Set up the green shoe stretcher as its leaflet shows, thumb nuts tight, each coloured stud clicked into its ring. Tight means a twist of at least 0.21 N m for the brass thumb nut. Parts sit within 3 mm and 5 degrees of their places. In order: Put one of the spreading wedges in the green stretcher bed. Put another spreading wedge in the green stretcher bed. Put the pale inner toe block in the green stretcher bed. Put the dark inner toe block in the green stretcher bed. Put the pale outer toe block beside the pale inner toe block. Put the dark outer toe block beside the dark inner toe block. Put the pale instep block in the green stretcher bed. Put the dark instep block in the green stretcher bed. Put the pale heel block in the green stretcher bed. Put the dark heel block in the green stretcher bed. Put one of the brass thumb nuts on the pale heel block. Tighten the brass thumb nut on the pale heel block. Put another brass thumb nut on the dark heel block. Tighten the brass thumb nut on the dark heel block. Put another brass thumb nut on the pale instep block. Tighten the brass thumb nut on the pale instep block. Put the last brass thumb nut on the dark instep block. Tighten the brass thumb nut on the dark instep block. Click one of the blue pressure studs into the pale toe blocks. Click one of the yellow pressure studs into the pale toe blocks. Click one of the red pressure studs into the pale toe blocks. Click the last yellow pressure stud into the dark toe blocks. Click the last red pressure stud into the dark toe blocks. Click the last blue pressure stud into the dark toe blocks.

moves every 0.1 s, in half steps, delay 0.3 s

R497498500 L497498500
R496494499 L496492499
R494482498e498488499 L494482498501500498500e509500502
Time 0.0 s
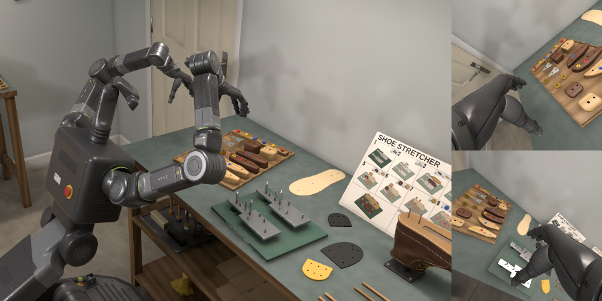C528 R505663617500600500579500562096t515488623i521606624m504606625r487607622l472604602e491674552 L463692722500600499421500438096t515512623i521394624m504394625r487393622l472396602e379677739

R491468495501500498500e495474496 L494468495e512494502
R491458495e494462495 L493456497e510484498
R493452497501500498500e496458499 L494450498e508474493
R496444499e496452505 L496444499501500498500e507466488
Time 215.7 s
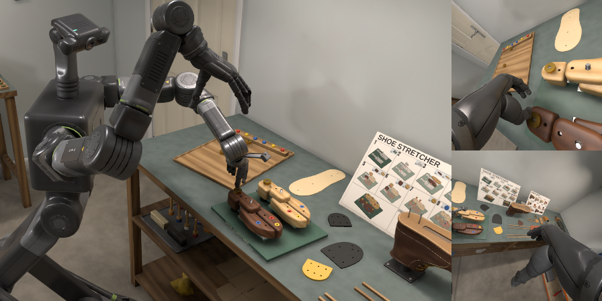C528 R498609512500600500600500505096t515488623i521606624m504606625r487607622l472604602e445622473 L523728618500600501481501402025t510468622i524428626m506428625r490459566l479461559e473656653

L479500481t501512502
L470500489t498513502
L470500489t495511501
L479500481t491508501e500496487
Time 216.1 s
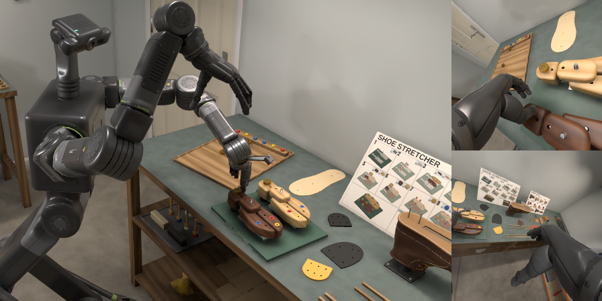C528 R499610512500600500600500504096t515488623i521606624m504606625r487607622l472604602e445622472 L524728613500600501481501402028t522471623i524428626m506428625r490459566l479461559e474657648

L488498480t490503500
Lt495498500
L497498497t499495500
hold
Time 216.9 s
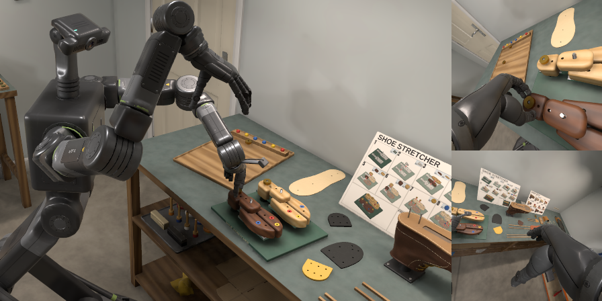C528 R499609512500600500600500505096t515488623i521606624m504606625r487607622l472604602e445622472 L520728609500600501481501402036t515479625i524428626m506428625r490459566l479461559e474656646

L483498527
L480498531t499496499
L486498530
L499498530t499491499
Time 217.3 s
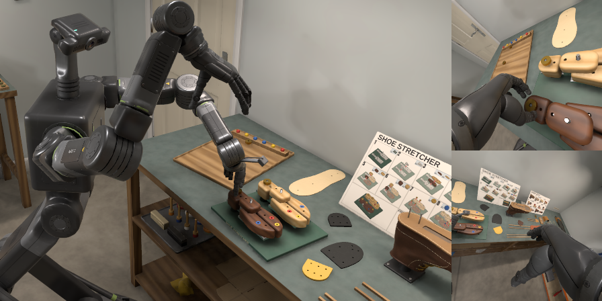C528 R499609512500600500600500505096t515488623i521606624m504606625r487607622l472604602e445622472 L519728612500600500480500402040t516484625i524428626m506428625r490459566l479461559e473656650

L511498527t501490499
L523498519t503490499
L528498510t505491499
L532498498t508493499
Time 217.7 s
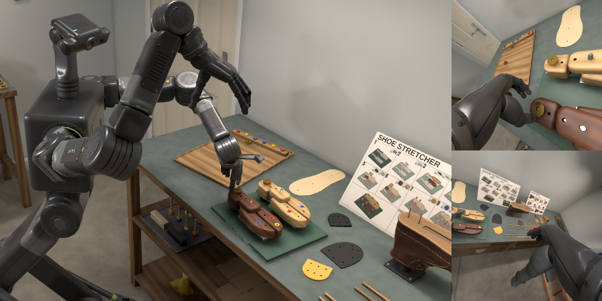C528 R498609512500600500600500505096t515488623i521606624m504606625r487607622l472604602e445622472 L517728616500600500480500402040t511483625i524428626m506428625r490459566l479461559e473656654

L530498488t510498500
L520498478t509503501
L510500475t507507502
L496500476t503509502
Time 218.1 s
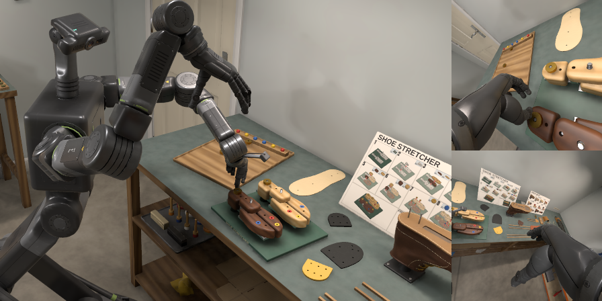C528 R499609512500600500600500505096t515488623i521606624m504606625r487607622l472604602e445622472 L523728618500600501481501402025t513468622i524428626m506428625r490459566l479461559e473656652

L485500477t501511502
L476498488t498508501e500492497
L471498492t496509501
L476498486t493507501
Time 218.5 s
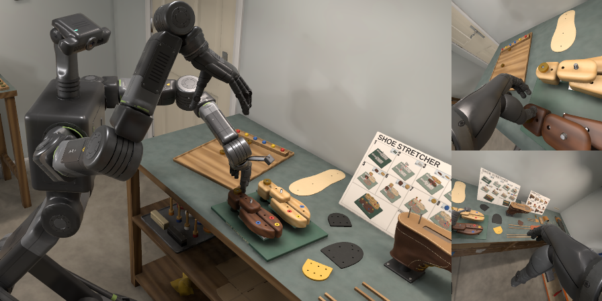C528 R499610512500600500600500504096t515488623i521606624m504606625r487607622l472604602e445622472 L524728614500600501481501402030t521473624i524428626m506428625r490459566l479461559e474657648

L482500478t490503500
L491498482t491499500
L495498493t497497500
Lt500496500
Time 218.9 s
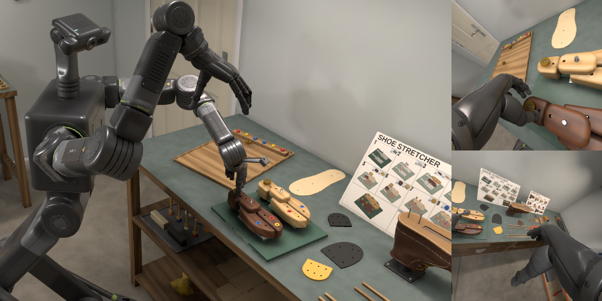C528 R499609512500600500600500504096t515488623i521606624m504606625r487607622l472604602e445622472 L520728610500600501481501402039t519482625i524428626m506428625r490459566l479461559e474656648

hold
hold
Lt501494500i500505500m500505500
L499498502
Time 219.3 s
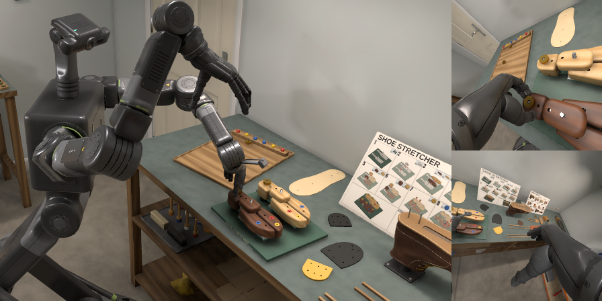C528 R499609512500600500600500505096t515488623i521606624m504606625r487607622l472604602e445622472 L520728609500600501481501402036t514479625i524428626m506428625r490459566l479461559e474657646

Lt500494500i500506500m500505500
Lt500494500i500506500m500505500
Lt500494500i500506500m500505500
Lt501494498i500503499m500502499
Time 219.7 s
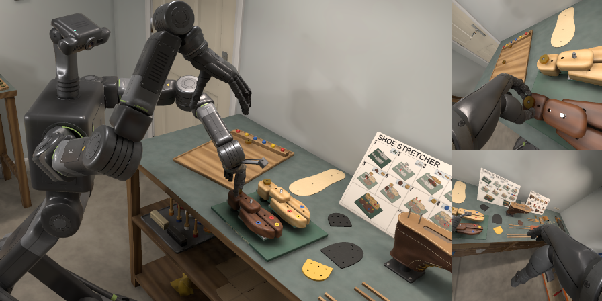C528 R498609512500600500600500505096t515488623i521606624m504606625r487607622l472604602e445622472 L520728609500600501481501402026t515474625i524433626m506433625r490459566l479461559e474657646

Lt502483494i499508497m500507496r500500498l500500498
Lt503472489i498513495m500513494r500500497
L499498502500524500500t503469488i497515495m500515494l501500497
L497496503500564500500r500500497
L497496503498598499500m499515494r500500497l501499497e488464572
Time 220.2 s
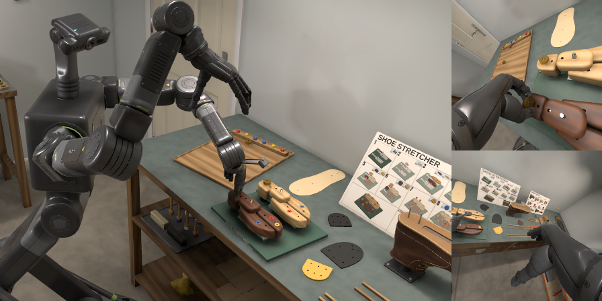C528 R499609512500600500600500505096t515488623i521606624m504606625r487607622l472604602e445622472 L520728609500600501481501402022t515472625i524435625m506434625r490459566l479461559e474657646

L497496503497612500500i498515495
L497498503499614502500m499514494r500500497l500500498e475464588
L497498503500612500500t501470488l500500498
L497496500500590500500
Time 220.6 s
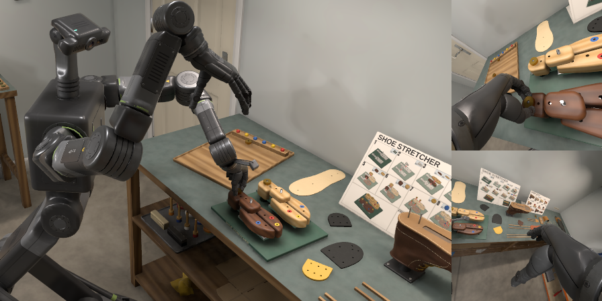C528 R499609512500600500600500505096t515488623i521606624m504606625r487607622l472604602e445622472 L520729609500600500446500416020t516471624i523436625m506435625r490460562l479461556e473653654

L497496500500550500500t497470488m500512495r500499497l500499498
Lt494470488i498516494
hold
Lt492471488m501511495r500499499l500499499
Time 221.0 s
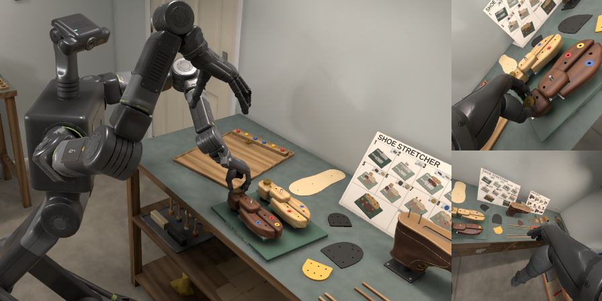C528 R499609512500600500600500505096t515488623i521606624m504606625r487607622l472604602e445622472 L520728609500600500403500477019t522470624i524435625m505437624r490460559l479460553e467648671

L497496500498506499500
L497496500500528500500
L497496500500548500500t492471488i498516495r499499499e484490533
L499496502500542500500
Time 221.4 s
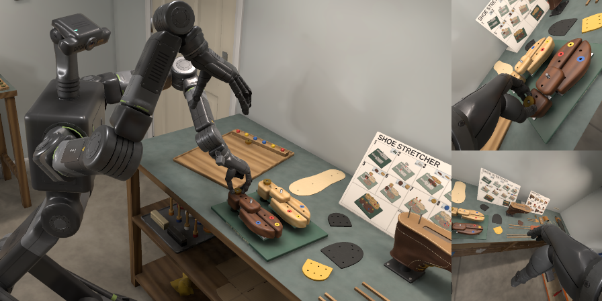C528 R499609512500600500600500505096t515488623i521606624m504606625r487607622l472604602e445622472 L520729609500600500402500479019t521470624i524435625m505437625r490459557l478459552e467648671

Lt490471488
hold
hold
L499496502500528500500
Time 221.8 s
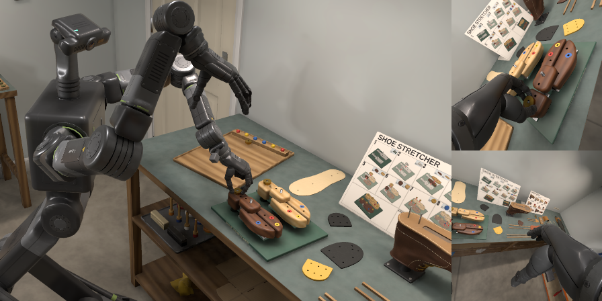C528 R499609512500600500600500505096t515488623i521606624m504606625r487607622l472604602e445622472 L520728609500600500400500503019t521470624i524435625m505437625r490458556l478459551e465647676

L497496503500552500500t488471488
L497496503498544499500e486492524
L498496506498522499500t487471487i498513495m501514494
hold
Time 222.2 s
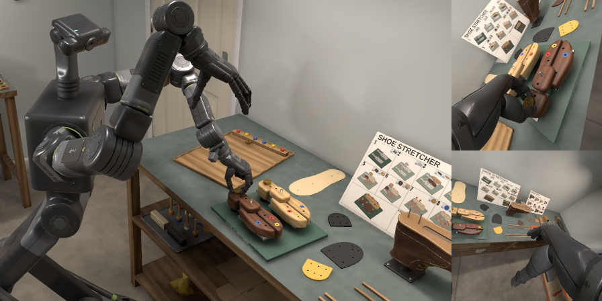C528 R499609512500600500600500505096t515488623i521606624m504606625r487607622l472604602e445622472 L520728609500600501400500509019t521470624i524435625m505436625r489458556l478459551e464647677

L500498500500502500500t498472489
hold
L500496500500508500500t503460480i495521492m499520491
L499498502500522500500t504457476i495523490m499521489
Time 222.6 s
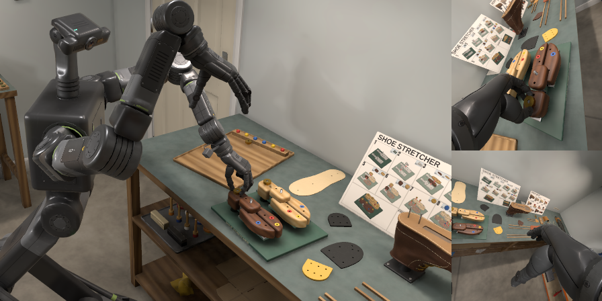C528 R498609512500600500600500505096t515488623i521606624m504606625r487607622l472604602e445622472 L520728609500600500404500528019t511469624i526435625m506435625r489458556l478459551e462646680

L499498502500534500500t505456476m499522489
L499498502500538500500i494524490
L500496500500530500500
L503496503500518500500m506520489
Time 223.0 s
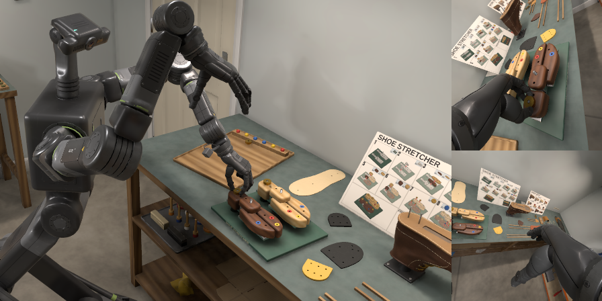C528 R499609512500600500600500505096t515488623i521606624m504606625r487607622l472604602e445622472 L520728609500600500405500533018t512470624i526436625m505436625r489458556l478459551e462646680

Li495526489
hold
hold
Lt500466484i502525491m506518490
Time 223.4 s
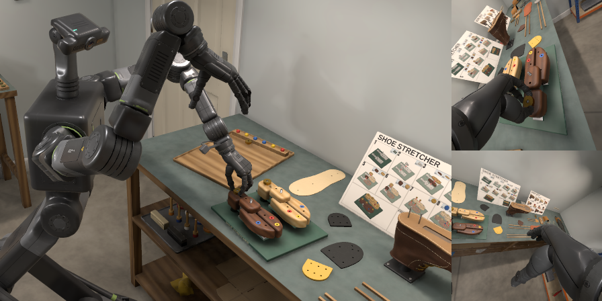C528 R498609512500600500600500505096t515488623i521606624m504606625r487607622l472604602e445622472 L519728609500600500414499550016t514468624i524435625m499439624r489458556l478459551e461645682

Lt499487496i502509498m503505498
Lt499500500i499500500m499500500
Lt497500500i497499500m496499500
Lt497501500i498498500m498498500
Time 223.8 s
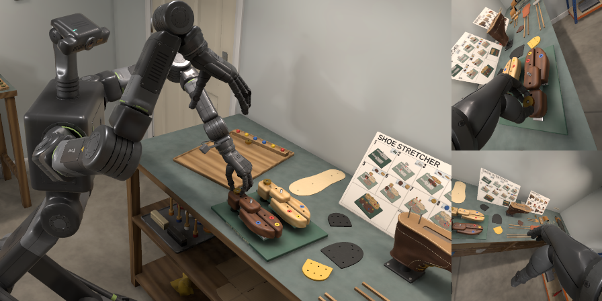C528 R498609512500600500600500505096t515488623i521606624m504606625r487607622l472604602e445622472 L520728610500600500414500551019t516470624i522433626m503438624r489458556l478459551e461645682

Lt498501499i499498500m498497500
Lt499506499i500494499m500493500r500501502l500501501
Lt499506499i502495499m503491500r500501504l500501503
Lt500505500i504497500m505494501r501503505l501503504
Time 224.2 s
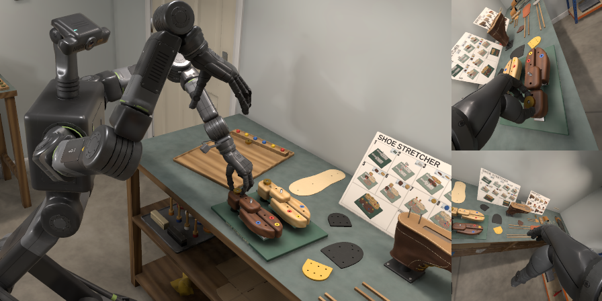C528 R499609512500600500600500505096t515488623i521606624m504606625r487607622l472604602e445622472 L520728609500600500414500551024t515473625i519431626m500437624r489458556l478459551e461645682

Lt501501500i503501500m504498501r500501506l501501505
Lt501499501i502503500m503500501
L497498500i501503500m503501500r500499503l500500503
L497500500500494500500m502500500r500500502
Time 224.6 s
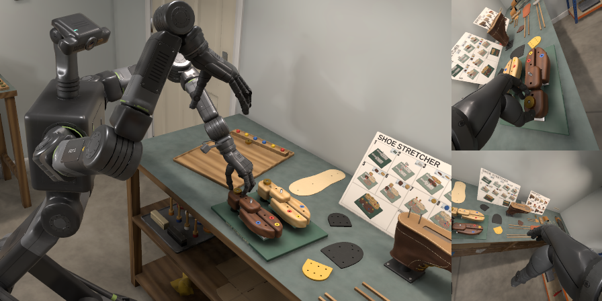C528 R499609512500600500600500505096t515488623i521606624m504606625r487607622l472604602e445622472 L520728609500600500414500551036t514479624i521426625m502429625r490459560l478460554e461645682

L497502500500462500500t500499500r500500502l500500502e504530501
L497500500498432499500l501500502
L499498502500440497500r500500501
hold
